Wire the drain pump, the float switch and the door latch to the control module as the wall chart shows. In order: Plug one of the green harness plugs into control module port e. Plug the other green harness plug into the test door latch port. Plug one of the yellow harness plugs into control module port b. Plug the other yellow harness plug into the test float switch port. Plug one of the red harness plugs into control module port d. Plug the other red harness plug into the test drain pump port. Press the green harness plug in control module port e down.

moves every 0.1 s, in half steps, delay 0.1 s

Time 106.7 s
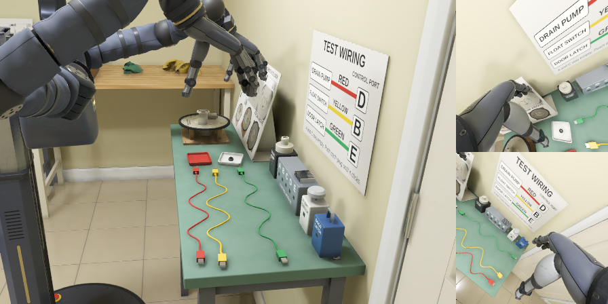C523 R500550439500600500595500531096t515488623i521606624m504606625r487607622l472604602e416543402 L519571562500600500405500469096t515512623i521394624m504394625r487393622l472396602e453547620

hold
Lm500502500
Li498500500m500519499r500511501l500502501
Li496500500m500544485r500542494l502524507
Li495500500m502554462r502563467l506554496
Lm502539457r503549448l507560468
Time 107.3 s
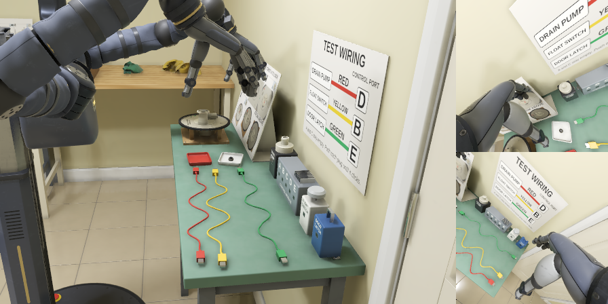C523 R500550439500600500595500531096t515488623i521606624m504606625r487607622l472604602e416543402 L519571562500600500405500469091t515512623i519395624m504418622r487412622l472404606e453547620

Li498500500m502516471l505536455
Ll501509466
Lm500501494l500499485
Lm500500495r500499495
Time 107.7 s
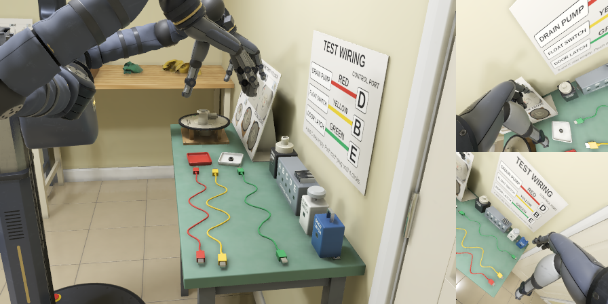C523 R500550439500600500595500531096t515488623i521606624m504606625r487607622l472604602e416543402 L519571562500600500405500469072t515512623i515395624m506457579r490461571l479462565e453547620

Rm500498500 Ll500500497
Ri498500500m500481499r500489501l500498501
Ri496500500m500456485r500458494l502476507
Ri495500500m502446462r502437467l506446496
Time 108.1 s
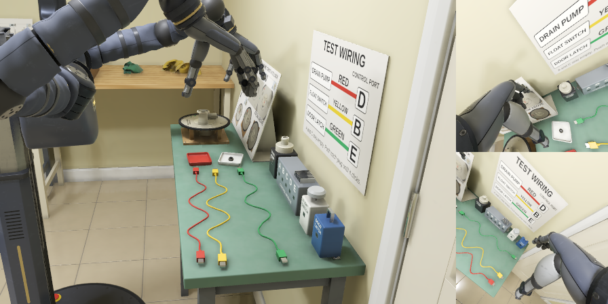C523 R500550439500600500595500531096t515488623i521606624m504600625r487604622l472604603e416543402 L519571562500600500405500469072t515512623i515394624m506457574r490460566l478461560e453547620

Rm502461457r503451448l507440468
Ri498500500m502484471l505464455
Rl501491466
Rm500499494l500501485
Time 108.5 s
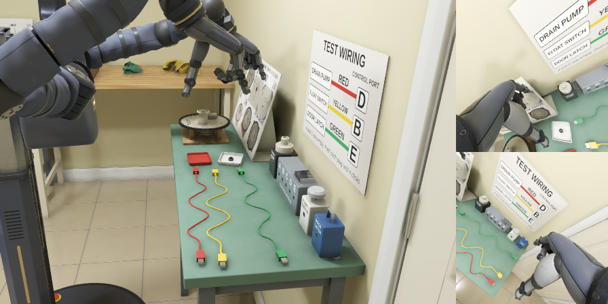C523 R500550439500600500595500531071t515488623i516604624m506544581r490539574l479538576e416543402 L519571562500600500405500469072t515512623i515394624m506457574r490460566l478461559e453547620

Rm500500495r500501495
Rl500500497e510512497
Re527532494
Re537544492 L500500500
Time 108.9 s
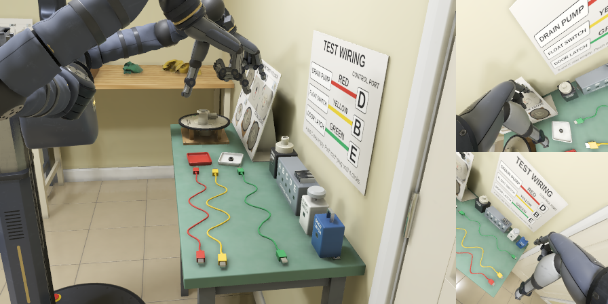C523 R500550439500600500595500531072t515488623i515606624m506543574r490540567l479539560e417544402 L519571562500600500405500469072t515512623i515394624m506457574r490460566l478461559e453547620

Re538546494
Re533534498
hold
Re511506501
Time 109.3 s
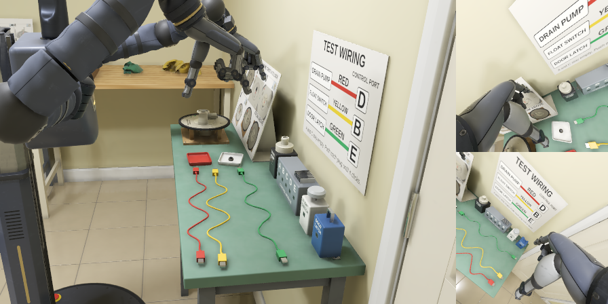C523 R501551439500600500595500531072t515488623i515606624m506544574r490540566l478539559e425553401 L519571562500600500405500469072t515512623i515394624m506457574r490460566l478461559e453547620

hold
hold
hold
B500500496
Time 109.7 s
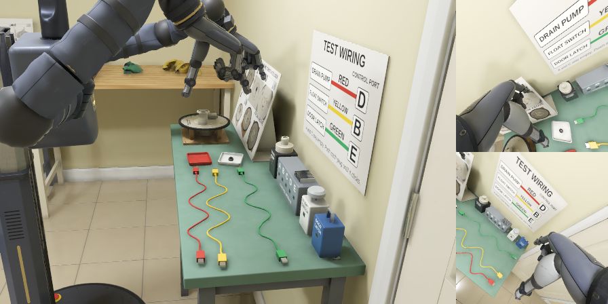C523 R501550439500600500595500531072t515488623i515606624m506544574r490540566l478539559e426554401 L519571562500600500405500469072t515512623i515394624m506457574r490460566l478461559e453547620

B500500484
B500500467
R496500495 L499500496 B500500451
L499500492 B500500440
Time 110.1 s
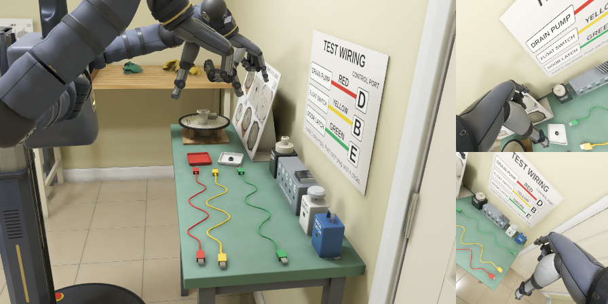C523 R495550432500600500597500525072t515488623i515606624m506544574r490540566l478539559e420554399 L521571554500600500403500475072t515512623i515394624m506457574r490460566l478461559e458547616

B500500435
B500500438
B500500447
L500498504 B500500462
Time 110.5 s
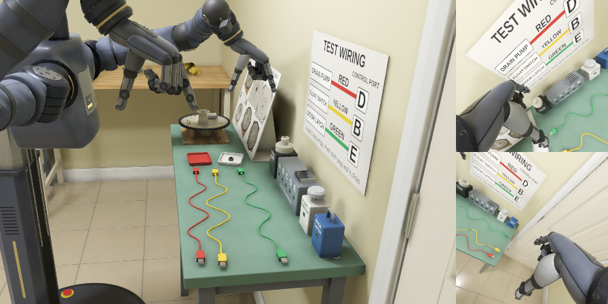C523 R474551412500600500600500506072t515488623i515606624m506544574r490540566l478539559e395553394 L523571526500600500400500494072t515512623i515394624m506457574r490460566l478461559e472547600

B500500480
R502498503 L501500504
R503498505 L502502506
hold
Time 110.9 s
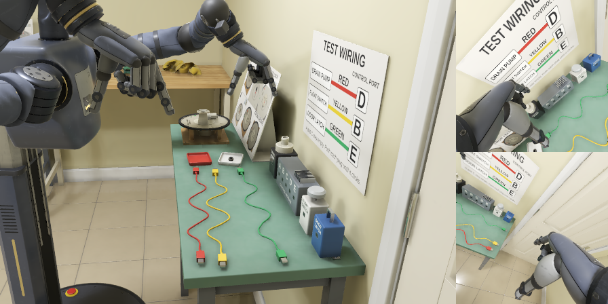C523 R468550407500600500600500501072t515488623i515606624m506544574r490540566l478539559e384553393 L522571519500600500400500499072t515512623i515394624m506457574r490460566l478461559e477547593

hold
hold
hold
hold
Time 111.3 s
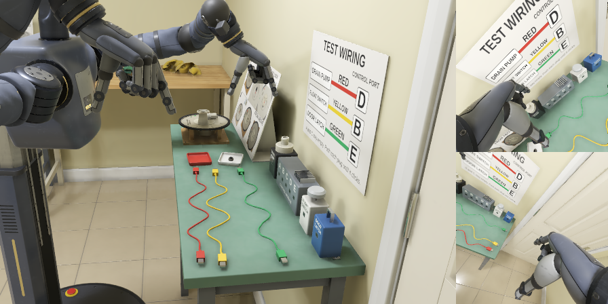C523 R468550407500600500600500501072t515488623i515606624m506544574r490540566l478539559e385554393 L523571519500600500400500499072t515512623i515394624m506457574r490460566l478461559e477547594

R502502503t500501500i500499500 L499502503t500499500i500501500
R517518510497500499500t500509502i500491502 L496512508t500491502i500509502
R535536519t500513501i500488501 L490524517503500501500t500487501i500512501
R553554531494498499500t500514501i500485501 L487536524507498500500t500486501i500515501
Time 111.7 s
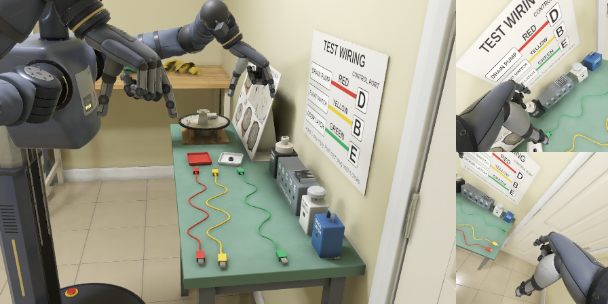C523 R470553409500600499600500501063t515493624i515599625m506543574r490540566l478539559e386554393 L522573520500600500400500499063t515507624i515401625m506457574r490460566l478461559e477548594

R568566538492498498500t500511500i500488500 L485544527510496500500t500489500i500512500
R574576541490498500500t500511500i500488500 L483550531511496502500t500489500i500512500e495496528
R578582543487496499500t500512500i500488500 L481554532511496502500t500488500i500512500e494490526
R580584545484496499500t500511500i500488500 L483554531514496503500t500489500i500512500
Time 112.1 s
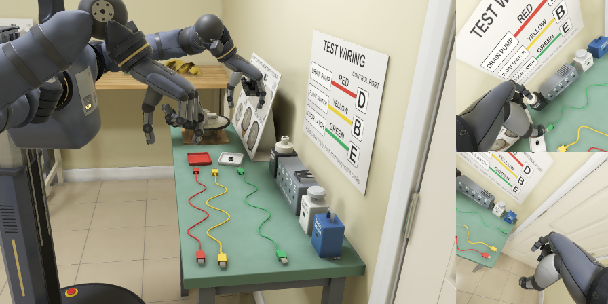C523 R485568416500600493600500503039t515509625i515582625m506543574r490540566l478539559e395557391 L518583527499600508400500497039t515491625i515418625m506457574r490460566l478461559e477550599

R580584545483496497500t500510500i500488500 L483558531517496503500t500490500i500512500
R580586545481496496500t500509500i500495500 L487560531518496502500t500491500i500505500
R580586545479496498500t500505500i500498500 L489562530521494502500t500495500i500502500
R577586544477496499500t500506498i500491498m500500499r500500499 L490562528524494503500t500494498i500509498m500500499r500500499e503506491
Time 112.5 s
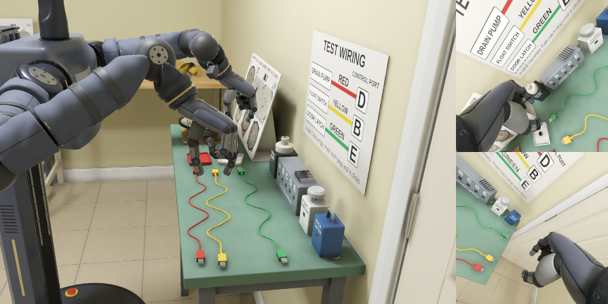C523 R502586426502598480600499506020t515522625i515571626m506543574r490540566l478539559e414570393 L515595534498598520400499493021t515478625i515429626m506457574r490460566l478461559e477553602

R577588541476494497500t500503500i500497500m500500501r500501500 L492562527526494502500t500497500i500503500m500500501r499500500e501490484
R576590540473494497500t500507499i500493499m500500499r500500499 L497564527526494502500t500493499i500507499m500499500r500500499e502494479
R575590538473494497500t501516496i502486496m500500497r500500497l501501498 L500566524526492502500t501484496i502514496m500500497r500500497l501499498
R573588535473494497500t500499500i500502500m500500501r500500501l501500500e558544545 L506568523526492502500t500501500i500498500m500500501r500500501l501500500
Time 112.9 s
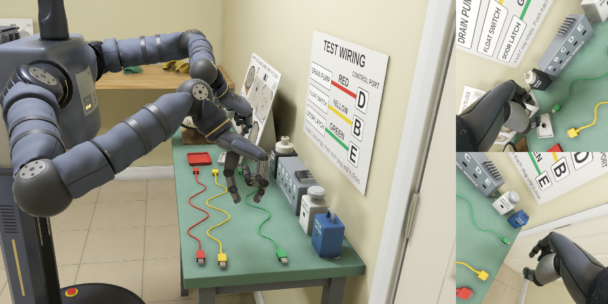C523 R519605434504593463600500510010t515528624i516564625m506543573r490540565l478539559e431584401 L514609540495593537401499488010t515472624i516436625m506456574r490460565l478461559e477553599

R568586531474494498500m500500502 L509568520524494503500m500500501
R558576523479494498500r500500502 L513564515521494502500m500500502r500500502
R547566519483496497500i499503501 L516556513516496501500i499497501
R536552509 L518546509507498500500
